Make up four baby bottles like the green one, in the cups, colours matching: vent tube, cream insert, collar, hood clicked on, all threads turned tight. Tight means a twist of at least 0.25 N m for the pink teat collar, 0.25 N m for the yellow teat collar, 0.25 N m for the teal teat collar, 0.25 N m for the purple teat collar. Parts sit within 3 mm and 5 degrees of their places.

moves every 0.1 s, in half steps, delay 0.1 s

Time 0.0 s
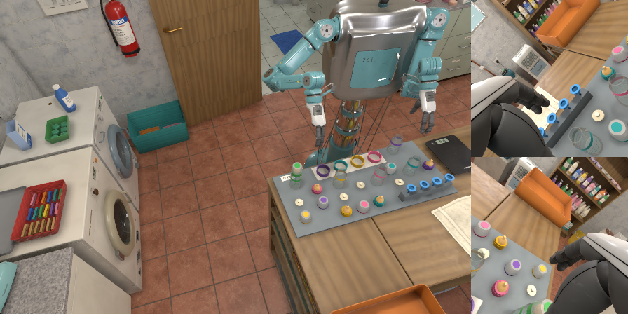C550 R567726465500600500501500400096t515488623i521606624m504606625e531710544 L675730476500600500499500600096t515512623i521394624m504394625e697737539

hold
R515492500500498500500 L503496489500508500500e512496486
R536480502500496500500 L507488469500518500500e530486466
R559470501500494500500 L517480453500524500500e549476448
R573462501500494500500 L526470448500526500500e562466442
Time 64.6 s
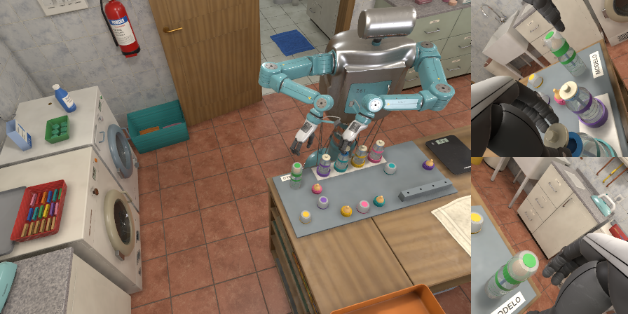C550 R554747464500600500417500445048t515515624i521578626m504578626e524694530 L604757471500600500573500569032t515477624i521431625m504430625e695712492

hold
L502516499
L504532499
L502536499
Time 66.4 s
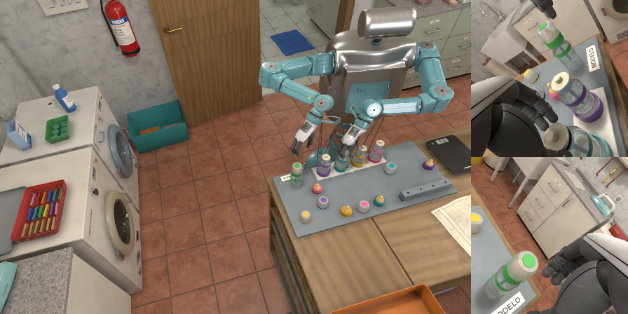C550 R554747464500600500416500445048t515515624i521578626m504578626e524694530 L605760471500600500573500569045t515483624i522423625m504423625e696713492

L474476474
L471496471
L474514474
L485526486
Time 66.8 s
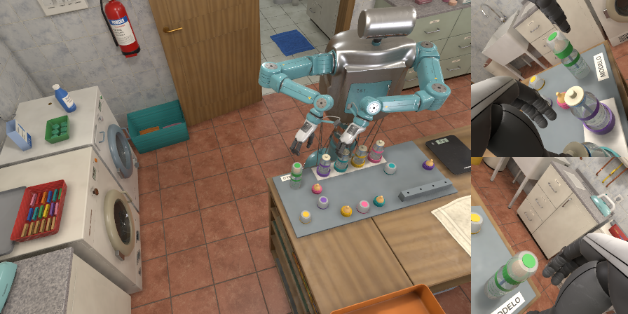C550 R554747464500600500416500445048t515515624i521578626m504578626e524694530 L599758465501600501573499569048t515485624i522422625m504422625e689712494

L494528495
L501530498498500501500
L502534499
L502538499
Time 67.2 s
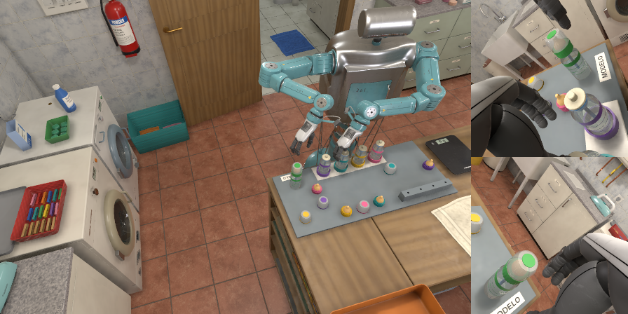C550 R554746464500600500416500445048t515515624i521578626m504578626e524694530 L598760465500600500573500569050t514486624i522422625m504422625e688714494

L502542499t501498501
hold
L503538497t502497501
L503520497t503498501
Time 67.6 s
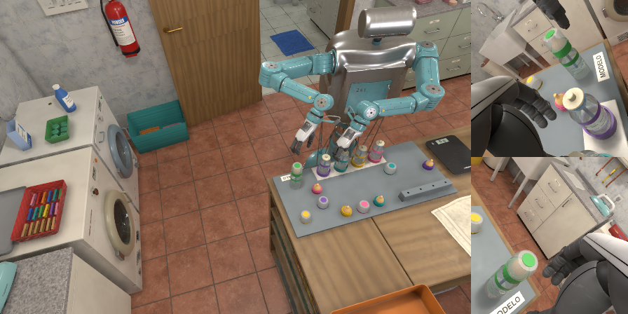C550 R554747464500600500416500445048t515515624i521578626m504578626e524694530 L598760465501600502573498568049t513486624i522422625m504422625e687714494

L503498497t503498502
L503480497t503498502e515484495
L508466498
L525466501497496503500t500500499
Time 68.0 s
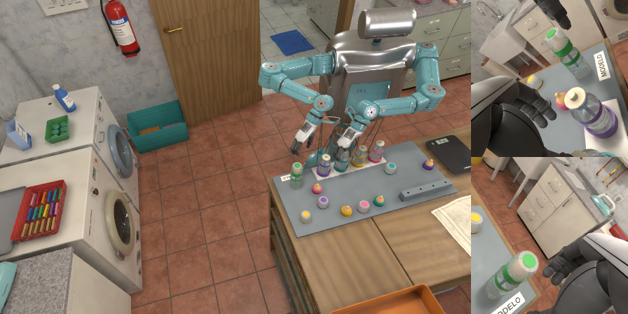C550 R554747463500600500416500445048t515515624i521578626m504578626e524694530 L599758464501600501573499569047t516484625i522422625m504422625e689711493

L546474501499492502500t499501499
L568480498500490500500
L585482498500484500500
L594482499500478500500
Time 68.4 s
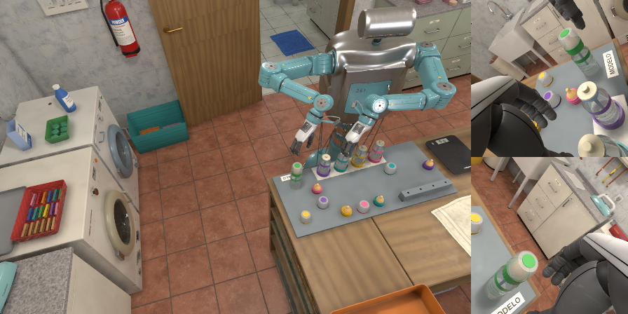C550 R554747463500600500416500445048t515515624i521578626m504578626e524694530 L613752464500600499567501574048t516484625i522422625m504422625e702709491

L598482500502474499500e580482497
L600484499501470498500
L600486499501468498500
R500502500 L600488499502470499500
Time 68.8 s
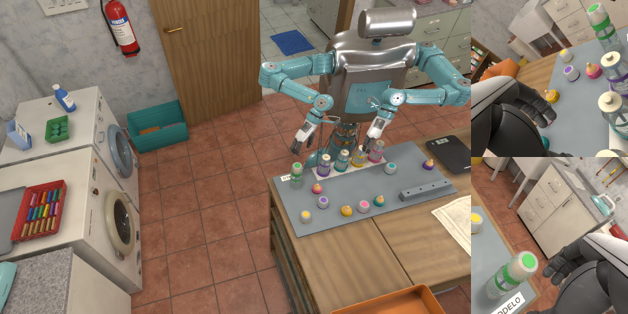C550 R554747464500600500416500445048t515515624i521578626m504578626e524694530 L634748465500600500550501587048t515484625i522422625m504422625e719706491

L598488500502474499500
L590492500501480498500e574490518
L577494500499486498500
L558500499499490498500
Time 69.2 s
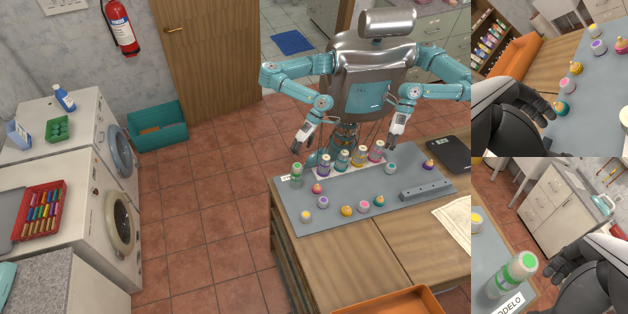C550 R554747464500600500416500445048t515515624i521578626m504578626e524694530 L651746465500600500537500593048t515484625i522422625m504422625e735705495

L539506499
L519506501502498499500
hold
L500500500
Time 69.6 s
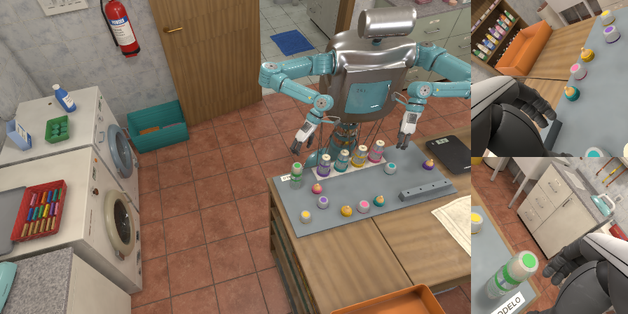C550 R554747464500600500416500445048t515515624i521578626m504578626e524694530 L658747465500600500533500594048t515484625i522422625m504422625e740706497

hold
B500499501
B496492507
B490480519
B484466531
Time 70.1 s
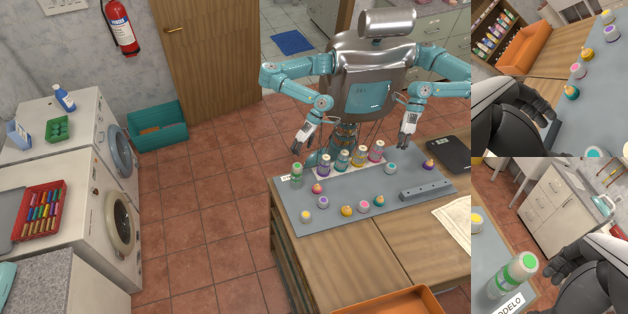C550 R554747463500600500417500444048t515515624i521578626m504578626e522694528 L659747466500600500532500595048t515484625i522422625m504422625e738706501

B480456540
B478451544
B479451544
B482457539
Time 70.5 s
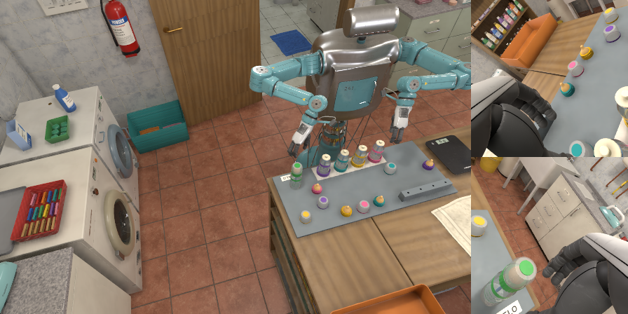C550 R549747460500600500425500434048t515515624i521578626m504578626e508694521 L652747477500600500520500598048t515484625i522422625m504422625e726706522

B486468530
B491482518
hold
hold
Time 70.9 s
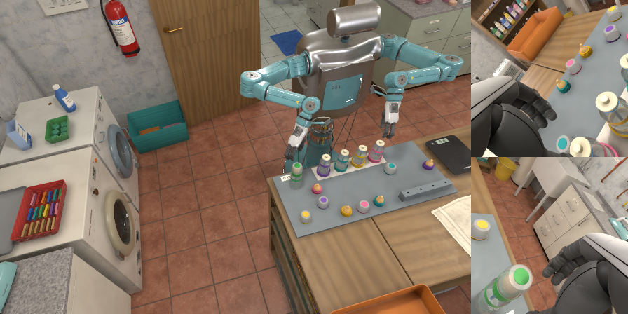C550 R546747458500600500430500428048t515515624i521578626m504578626e503694516 L648747483500600500512500599048t515484625i522422625m504422625e720706531

hold
hold
hold
hold
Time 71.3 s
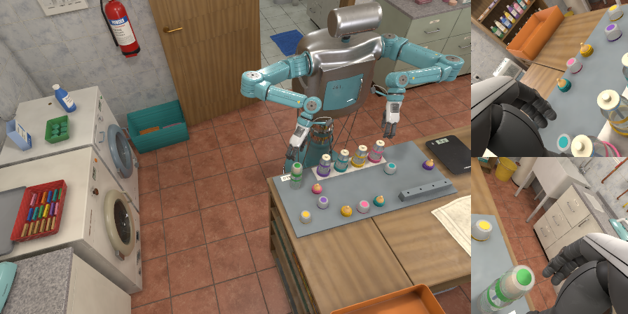C550 R547747458500600500430500428048t515515624i521578626m504578626e503694516 L648747482500600500512500599048t515484625i522422625m504422625e721706531

hold
R508498493500498500500t500496500i500504500m500504500 L494500502499504496500t500505500i499496500m500496500
R516496485500496500500t500495500i500505500m500505500 L485500505500510492500t500508500i499492500m500493500
R526502474500492500500 L479506506498518486500i500493500
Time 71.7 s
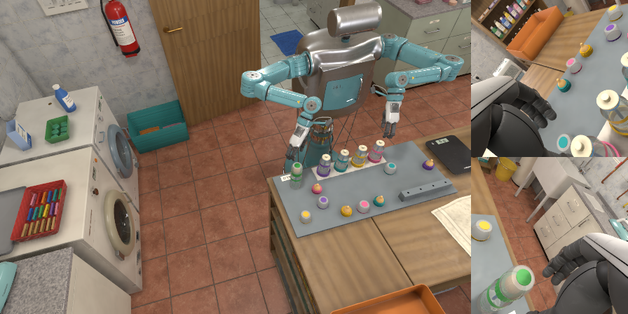C550 R548746457500600500431500428052t515513624i521580626m504580626e504693515 L647747483502600500514500599052t515487625i521420625m504420625e719705530

R533512465500488500500 L475514507495524483500
R542520458500482500500 L474518510494526481500
R547524455500478500500 L476518509494528479500
R545524455500474500500 L479518508492530479500
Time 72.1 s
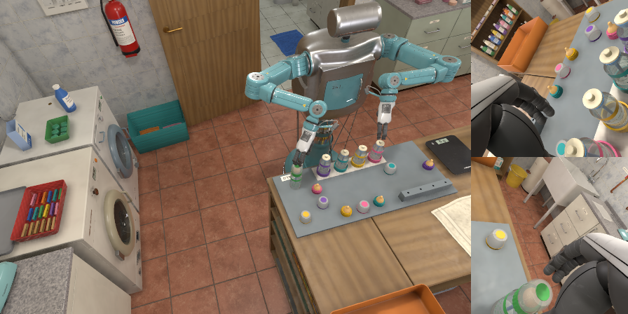C550 R556749449500600501439500421057t515510624i521583626m504583626e511693509 L643750484515599495531500595063t515492625i521414625m504415625e714704527

R540522459499472498500 L481516508492530479500
R535520464498472499500e520504484 L483514507490530480500
R532518467498472499500e517502487 L483514507488530481500
R531516470500472500500e515506487 L486514508488530481500
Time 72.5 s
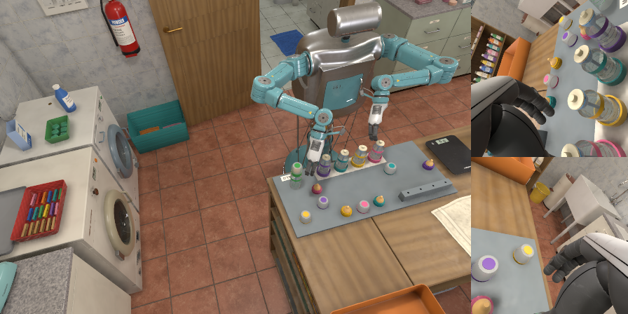C550 R564754441500600501456500410058t515510624i521583626m504583626e516694505 L639753485528595484551500586063t515492625i521414625m504415625e711704525

R529516472500472500500e515506487 L486512508487530483500
R527514473498472501500 L488514508485528484500
R526514474498474499500 L488514508485528484500
R526514474499472498500 L488514508485530484500
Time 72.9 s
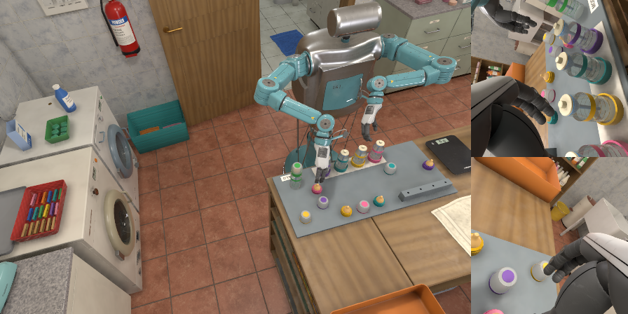C550 R571757435499600500476500403058t515510624i521583626m504583626e519696502 L637755486535588467569500573063t515492625i521414625m504415625e709704524

R526514474500472500500 L488512508483530486500e500494500
R526516474500472500500 L488514508481530487500
R528516475499472498500 L490514507481528487500
R527516473499474498500 L490514509482528489500
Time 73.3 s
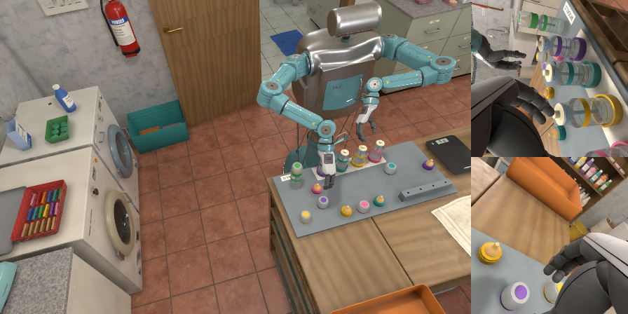C550 R577761429500600501499501400058t515510624i521583626m504583626e522698500 L634758487534577446585500553063t515492625i521414625m504415625e709704524

R527516473500474500500 L490514509480530489500
R529518472500472500500 L490516507479530492500
R531518470498472501500 L488518508479530492500
R533522465500472500500 L486520508479530494500
